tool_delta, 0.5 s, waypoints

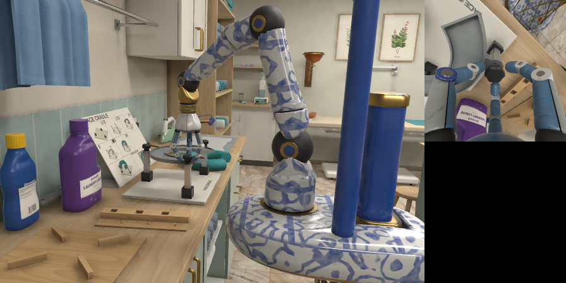R -77 288 1160, 0 100 1, -4 1 -100, 38, tips 0 -27 146, 24 14 146, -23 14 146. Base. Camera 452, 0 20 98, 100 -2 0

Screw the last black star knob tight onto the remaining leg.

R500499499500500414491t500504500i496498500m504498500 B500500500
